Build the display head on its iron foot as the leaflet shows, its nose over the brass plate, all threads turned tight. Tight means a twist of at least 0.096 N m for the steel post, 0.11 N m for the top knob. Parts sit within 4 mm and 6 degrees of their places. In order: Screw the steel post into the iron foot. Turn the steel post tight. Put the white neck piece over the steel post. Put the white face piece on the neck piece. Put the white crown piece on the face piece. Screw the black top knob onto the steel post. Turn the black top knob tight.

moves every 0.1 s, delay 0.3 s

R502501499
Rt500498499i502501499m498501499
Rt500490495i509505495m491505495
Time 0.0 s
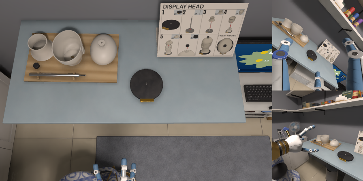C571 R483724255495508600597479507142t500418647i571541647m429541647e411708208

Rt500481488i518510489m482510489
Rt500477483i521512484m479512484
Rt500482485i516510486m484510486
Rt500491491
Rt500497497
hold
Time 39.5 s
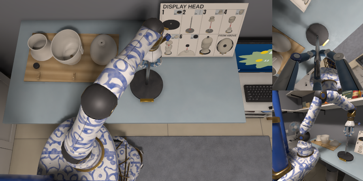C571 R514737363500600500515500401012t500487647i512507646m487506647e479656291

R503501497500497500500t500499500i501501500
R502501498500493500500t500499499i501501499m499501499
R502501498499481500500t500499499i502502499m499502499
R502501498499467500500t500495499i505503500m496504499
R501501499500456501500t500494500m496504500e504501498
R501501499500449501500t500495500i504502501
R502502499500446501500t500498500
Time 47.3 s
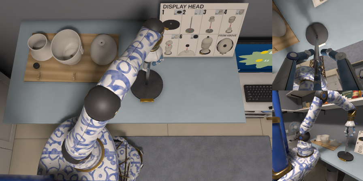C571 R514737362500600500565499424024t500480646i517510646m482509646e481657289

R501501499500445502500
R502501498500445502500
R501501499500445501500e508505498
R501501499500445501500
R501502499500445501500m500501500
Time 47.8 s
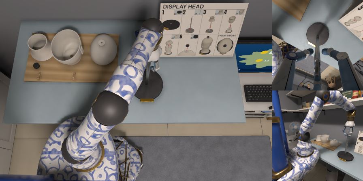C571 R514737362500600500597500526028t500478647i519511646m481510646e488659286

R501501499500445501500e511507499
R501501499500445501500
R502501499500445501500
R501501500499444501500e514510502
R501501500499445501500
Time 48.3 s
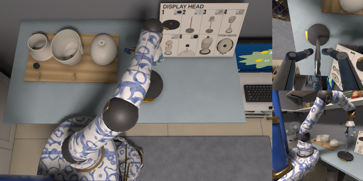C571 R514737362501600500529500596028t500478647i519511646m481511646e496664282

R501502499500445501500
R501502499500445501500e514513502
R501501499500445501500
R502501499499445501500
R501501499499445501500e512515507
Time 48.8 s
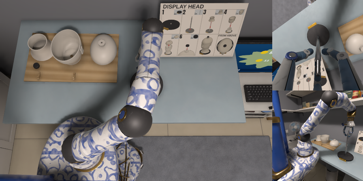C571 R514737362500600500441500581028t500478647i519511646m481511646e503669280

R500501500500445501500
R501501500500445501500
R501501499500446501500t500503500i498499500m502499500e510515509
R501501499500451501500t500505500i496498500m504498500
R502501499500460500500t500505500
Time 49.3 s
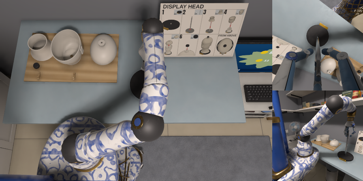C571 R514737362500600500402500482028t500478647i519511646m481511646e514680279

R501501499500477500500t500505500i496498500m504498500
Rt500505500i496498500m504498500
Rt500505500i496498500m504498500
R501501499500504500500t500505500i498499500m504497500
R501501499500517500500t500502499i498498499m502499499
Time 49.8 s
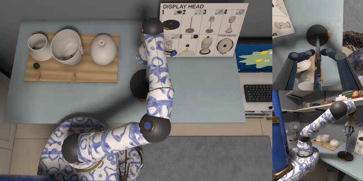C571 R514737362500600500435500424017t500485647i514509646m485509646e517685279

R501502499500532500500t500506497i492495496m507496496e491488508
R502502499500544499500t500509495i487493493m511493493
R502501498500552499500t500511494i485493491m512492492
R501501498500555499500e482480507
R501501498501556500500m511492493
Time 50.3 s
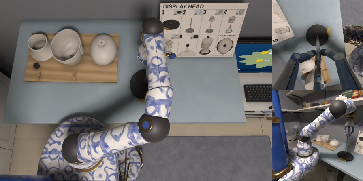C571 R514737362500600500414500449012t500488647i514507647m488508646e515681279

R501501499501556500500i486494493
R501501499500555499500m511493494e479480510
R501501499500555499500
R502501499500556499500
R501501499501556499500e479484510
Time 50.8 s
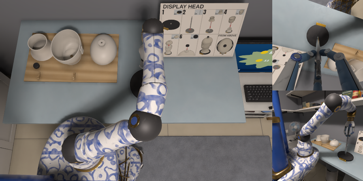C571 R514737362500600500411500546011t500488646i513506646m488507646e507672279

R501501499501555499500
R502501499501555500500
R502501499500556500500
R502501499500556499500e480489511
R502501499500555499500i485495493
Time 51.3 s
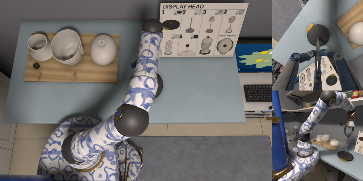C571 R514737362501600500483500599011t500488646i513506646m489507646e499666281

R502501499500555499500
R503501499500555499500e482492510
R503501499500556499500
R503501499500556499500
R503500499500555499500e484494509
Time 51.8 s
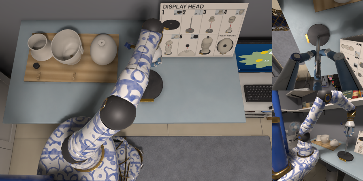C571 R514738362500600500582500557011t500488646i513506646m488507646e489660285

R503501498500555499500
R503501498500555499500
R503501498500556499500e487496507
R503501498500556499500
R503500497499554499500
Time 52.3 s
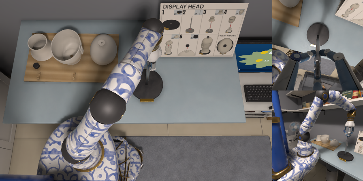C571 R514738362500600500591500459011t500487647i512506646m488506646e483657289

R503500497499548499500
R503501497500540499500
R503501497500523499500
R502500497499508500500i488495493m513495493
hold
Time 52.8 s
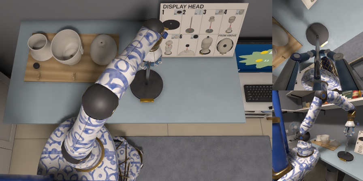C571 R514738363500600500519500402011t500487646i511507646m487506646e479656291

hold
Rt500509496i491496495m510496495
R503501497500498500500t500503499i497499499m504499499
R503501497500497500500t500499500i501500500m499500500
R502501497500494500500t500499500i501501500m499501500e499500500
R502501498499481500500t500499499i502501499m499501499
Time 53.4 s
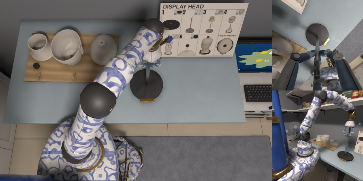C571 R514738363500600500505500400011t500487647i511507646m487506646e478656291

R502501498499467501500t500498499i502502499m499502499
R501501499500455501500t500495499i505503500m496503500
R501502498500448501500t500494499i505503501m496504500e504500498
R501502498500445501500
R502501499500445501500t500498500m499502500
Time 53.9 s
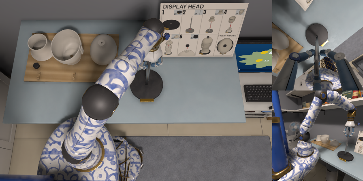C571 R514737362500600500539500408018t500483647i514508645m484507646e481657290

R501501500500445501500e505503498
R501501499500445501500i501500500
R502501499500445502500
R501501499500444502500e508504499
R501501499500444501500
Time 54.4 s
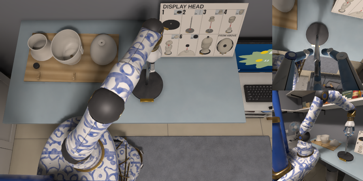C571 R514738362501600500599499484027t500478646i518511646m481511646e486658287

R501501499500445501500e510505498
R500501499500445501500
R501501499500445501500
R501501499500445501500e513508500
R501501499500445501500
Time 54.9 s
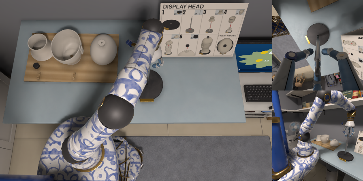C571 R514737362501600500572500570028t500478646i519511646m481511646e491661284

R502502499499445501500
R501502499499445501500e514512503
R501501500500445501500
R502501499500445501500
R501501499500445501500e514514505
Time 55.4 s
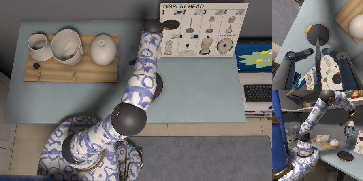C571 R514738362500600500478500598028t500478646i519511646m481511646e499666281

R501501499500445501500
R501501499500445501500
R500501499499445501500e512515509
R501501500499445501500
R502501500500446501500t500502500i498499500m501499500
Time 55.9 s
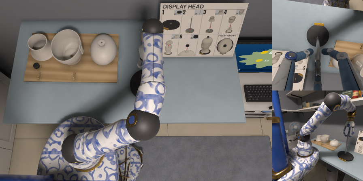C571 R514737362500600501403500522028t500478646i519511646m481511646e510676278

R501501499500452500500t500504500i496498500m503498500e507513509
R500501499500460500500
R501502499500477500500t500504500i496498500m504498500
Rt500504500i496498500m504498500
Rt500504500i496498500
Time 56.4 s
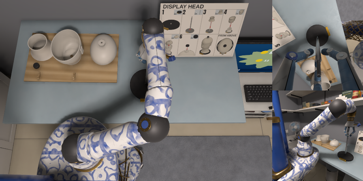C571 R514737362500600500425500434023t500481646i516510646m483510646e517685279

R502501499500503500500t500504500i496497500m504498500
R502501499500516500500t500504500i500500499m504498500
R501501499500532500500t500502500i501500499m499500500
R501501499500545500500t500504498i491495496m507495496e487483507
R501501499501552500500t500509494i483491491m513491491
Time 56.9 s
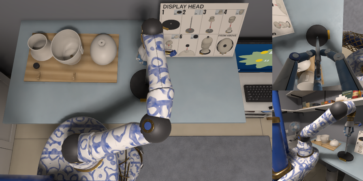C571 R514738362500600500431500427014t500486646i513507647m487508647e517685279

R502501499501555499500t500514492i478489487m518489488
R502501499500556499500m517490489e480479508
R502500499500556499500i480491488
R502500499501555499500
R501500499501555499500e480482509
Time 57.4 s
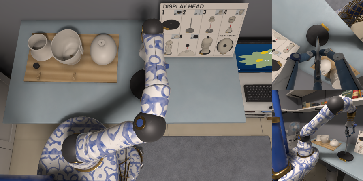C571 R514738362500600500400500497011t500487646i512506646m488507646e512677279

R501500498500556500500
R502500499500556500500
R502500499500555499500e477484511
R502500498501555499500
R502500499501555499500e479487510
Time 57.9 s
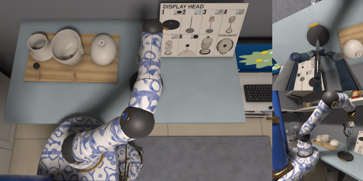C571 R514738362500600500446500584010t500488646i512506646m489506645e503669280

R502500499500556499500
R502500499500556499500
R502500499500555499500e481491511
R502500498500555499500
R503500498500556499500i479492488
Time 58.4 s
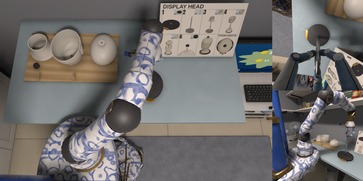C571 R514738362500600500553500585010t500487646i512506646m489506645e492661284

R502500499500556499500
R503500498500555499500e486495509
R503500498500555499500
R503500498500556499500
R503500498500556499500m517493490
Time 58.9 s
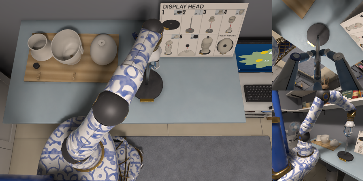C571 R514738362500600500600500498010t500487646i512506646m488506646e485658287

R503500498500555499500e488497507
R503500498499554499500i479494489m517491490
R503500498499549499500i479496489m515489490
R502500497500540499500i479498489m515486489
R502500497500523500500i479500490m515484489
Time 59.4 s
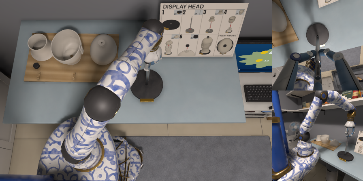C571 R514738363500600500551500414011t500487646i513503646m490509646e481657290

R502500497500509500500i479502490m513482488
hold
Ri479504491m512480489
R501500497499499500500t501510494i485500493m512488492
Rt500504498i495501498m504495498
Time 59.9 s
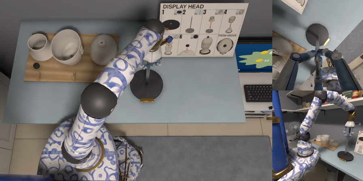C571 R514738363500600500504500400010t500488646i511500645m490511646e479656291

R501500497500498500500t500499500i501500500m500501500
R501500497500497500500t500499500i501501500m499501500
R501501498500494501500t500499500i501502500m499501500
R501501499499484501500t500499499i502502499m498501499
R501501498500473501500t500495500i506506500m495502500e501500500
